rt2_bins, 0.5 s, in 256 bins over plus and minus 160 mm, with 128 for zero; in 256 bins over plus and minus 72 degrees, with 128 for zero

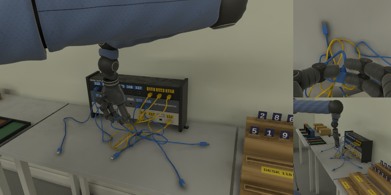R 637 -268 127, 15 2 -99, 43 90 8, 6, tips 0 -15 157, 15 13 159, -15 14 161. Base. Camera -197 -680 624, 87 29 -39, 30 -95 -4

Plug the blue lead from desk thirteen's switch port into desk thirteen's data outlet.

0 156 217 149 129 126 163 255 128 133 124 128 124 126 128 124 125 128 128 128
